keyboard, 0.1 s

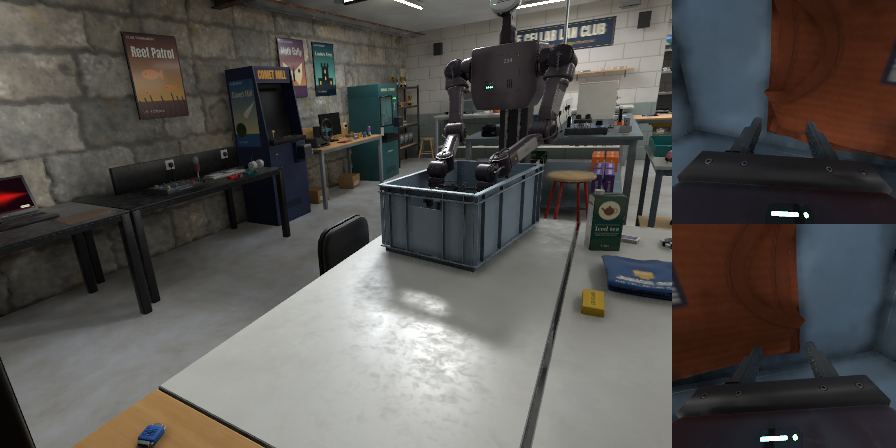R 370 510 1604, -12 98 -13, -68 -18 -71, 63. L 517 511 1461, -12 98 -13, 68 18 71, 63. Base. Camera 589, -2 30 96, 100 8 0

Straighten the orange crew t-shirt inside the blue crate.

R> f1 w1
